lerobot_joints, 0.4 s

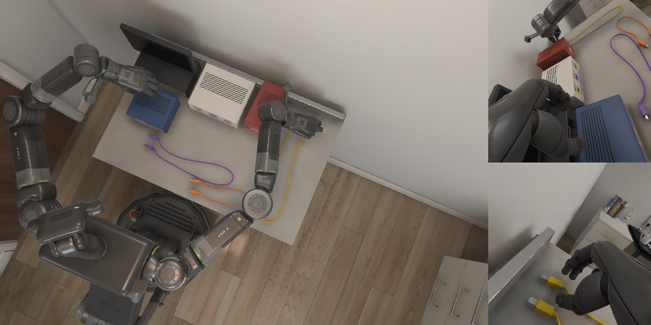R joints 97 32 -90 49 -141 92 -75, 694 -452 42, 17 -21 -96, 7 -97 23, 29, tips 15 23 126, 24 67 126, 6 67 125, -10 40 66, -22 39 59. L joints 102 38 -67 84 109 -80 -26, 538 111 185, 1 -5 -100, -25 97 -6, 50, tips 15 -14 124, 21 -79 126, 4 -79 125, -12 -80 122, -27 -82 109. Torso joints 195. Base. Camera 291 -361 1363, 14 6 -99, 39 -92 0
{"right_j1.pos": 97.2, "right_j2.pos": 32.1, "right_j3.pos": -90.1, "right_j4.pos": 49.2, "right_j5.pos": -141.0, "right_j6.pos": 91.9, "right_j7.pos": -75.3, "right_grip.pos": 30, "right_thumb_x.pos": 15.0, "right_thumb_y.pos": 22.7, "right_thumb_z.pos": 125.7, "right_index_x.pos": 23.8, "right_index_y.pos": 66.8, "right_index_z.pos": 125.7, "right_middle_x.pos": 6.5, "right_middle_y.pos": 66.5, "right_middle_z.pos": 125.4, "right_ring_x.pos": -9.6, "right_ring_y.pos": 39.7, "right_ring_z.pos": 66.1, "right_little_x.pos": -21.5, "right_little_y.pos": 38.9, "right_little_z.pos": 59.2, "left_j1.pos": 102.4, "left_j2.pos": 38.2, "left_j3.pos": -67.0, "left_j4.pos": 84.1, "left_j5.pos": 109.2, "left_j6.pos": -79.6, "left_j7.pos": -26.3, "left_grip.pos": 52, "left_thumb_x.pos": 15.0, "left_thumb_y.pos": -14.0, "left_thumb_z.pos": 124.2, "left_index_x.pos": 21.1, "left_index_y.pos": -79.0, "left_index_z.pos": 125.8, "left_middle_x.pos": 3.9, "left_middle_y.pos": -79.3, "left_middle_z.pos": 125.2, "left_ring_x.pos": -12.4, "left_ring_y.pos": -79.7, "left_ring_z.pos": 121.9, "left_little_x.pos": -27.4, "left_little_y.pos": -82.1, "left_little_z.pos": 109.3, "t1.pos": 195.3, "forward.pos": 0.0, "left.pos": 0.0, "turn_left.pos": 0.0}

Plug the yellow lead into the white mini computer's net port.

{"right_j1.pos": 98.4, "right_j2.pos": 33.1, "right_j3.pos": -89.9, "right_j4.pos": 53.7, "right_j5.pos": -140.6, "right_j6.pos": 95.5, "right_j7.pos": -74.1, "right_grip.pos": 26, "right_thumb_x.pos": 15.2, "right_thumb_y.pos": 27.0, "right_thumb_z.pos": 124.3, "right_index_x.pos": 23.5, "right_index_y.pos": 66.9, "right_index_z.pos": 125.3, "right_middle_x.pos": 6.6, "right_middle_y.pos": 67.3, "right_middle_z.pos": 125.6, "right_ring_x.pos": -9.6, "right_ring_y.pos": 39.5, "right_ring_z.pos": 65.5, "right_little_x.pos": -21.4, "right_little_y.pos": 38.9, "right_little_z.pos": 59.3, "left_j1.pos": 102.3, "left_j2.pos": 38.2, "left_j3.pos": -67.0, "left_j4.pos": 84.1, "left_j5.pos": 109.2, "left_j6.pos": -79.6, "left_j7.pos": -26.3, "left_grip.pos": 52, "left_thumb_x.pos": 14.9, "left_thumb_y.pos": -13.7, "left_thumb_z.pos": 124.2, "left_index_x.pos": 21.1, "left_index_y.pos": -78.6, "left_index_z.pos": 125.7, "left_middle_x.pos": 3.9, "left_middle_y.pos": -79.3, "left_middle_z.pos": 125.2, "left_ring_x.pos": -12.5, "left_ring_y.pos": -79.6, "left_ring_z.pos": 121.5, "left_little_x.pos": -28.0, "left_little_y.pos": -81.5, "left_little_z.pos": 109.3, "t1.pos": 195.3, "forward.pos": -0.1, "left.pos": 0.0, "turn_left.pos": 0.0}
